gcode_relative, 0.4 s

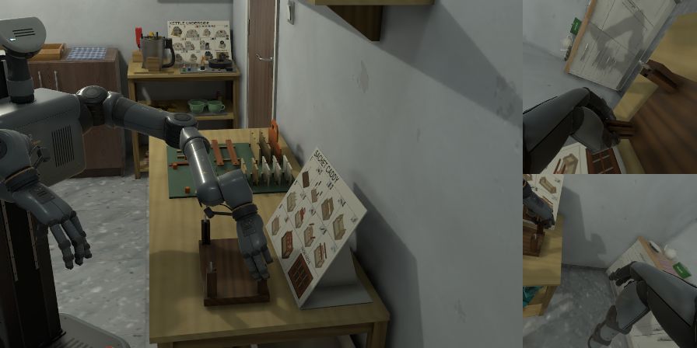R 534 -336 273, 0 0 -100, 100 0 0, 96, tips 17 -13 122, 29 106 123, 6 107 125, -18 107 121. L 777 50 84, 29 23 -93, -59 80 1, 18, tips 17 -29 124, 25 -64 124, 6 -64 124, -14 -42 57. Base. Camera 1363 -1011 879, -45 80 -40, 87 49 2

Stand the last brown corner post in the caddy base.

T2 G91 G1 X0.3 Y0.1 Z-0.9 A0.0 B0.0 C0.0 S21.8
T2 M100 (thumb) -1.0 15.8 4.3
T2 M100 (index) 1.0 -8.8 2.4
T2 M100 (middle) 0.0 -6.1 2.0
